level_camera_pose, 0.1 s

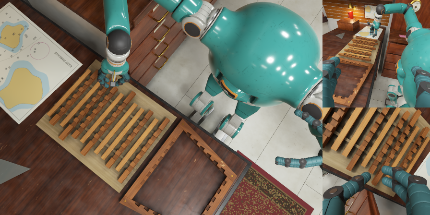R -176 897 377, -24 96 -13, -97 -24 2, 19, tips 0 -19 145, 12 18 147, -12 18 147. L 354 709 140, -82 38 44, 46 -3 89, 126, tips 0 75 145, 12 -74 147, -12 -74 147. Base. Camera 1836, 0 95 30, 100 0 0
R456724344476596487403476502019t500500500i500500500m500500500 L588677285418538544546497589126t500500500i500500500m500500500 B500500500

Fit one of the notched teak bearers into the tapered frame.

R454728343475596484403477512019 L589677285
